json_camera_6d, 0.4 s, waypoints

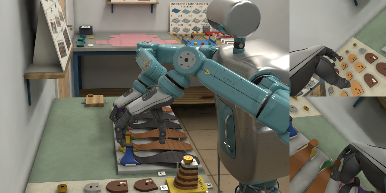R -72 104 1363, -2 95 32, -99 3 -14, 10, tips 18 29 107, 18 63 108, 7 45 63. L -5 105 918, -2 95 32, 99 -2 12, 80, tips 15 1 125, 24 -94 125, 7 -94 125. Base. Camera 602, 2 -95 -32
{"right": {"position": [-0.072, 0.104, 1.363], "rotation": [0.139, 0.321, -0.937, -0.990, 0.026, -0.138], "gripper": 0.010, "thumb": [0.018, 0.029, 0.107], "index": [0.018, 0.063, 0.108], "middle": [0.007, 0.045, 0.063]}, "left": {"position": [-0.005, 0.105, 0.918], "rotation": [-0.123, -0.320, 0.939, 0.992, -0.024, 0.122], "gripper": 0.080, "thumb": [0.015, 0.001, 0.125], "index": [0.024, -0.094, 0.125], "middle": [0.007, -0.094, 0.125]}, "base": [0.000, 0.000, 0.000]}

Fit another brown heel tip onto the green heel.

{"right": {"position": [-0.073, 0.103, 1.363], "rotation": [0.130, 0.320, -0.938, -0.991, 0.023, -0.129], "gripper": 0.016, "thumb": [0.017, 0.025, 0.107], "index": [0.017, 0.067, 0.108], "middle": [0.007, 0.045, 0.063]}, "left": {"position": [-0.005, 0.105, 0.919], "rotation": [-0.119, -0.322, 0.939, 0.993, -0.027, 0.116], "gripper": 0.079, "thumb": [0.015, 0.001, 0.125], "index": [0.024, -0.093, 0.125], "middle": [0.007, -0.094, 0.125]}, "base": [0.000, 0.000, 0.000]}
